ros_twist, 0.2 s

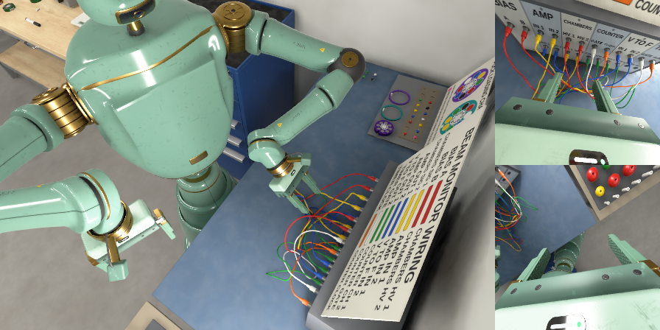R 419 -224 405, 0 0 -100, 0 -100 0, 110. L 445 184 188, 61 25 -75, 38 -93 0, 60. Base. Camera 749 -115 993, -52 23 -82, 55 83 -11

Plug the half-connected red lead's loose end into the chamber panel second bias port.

finished: true
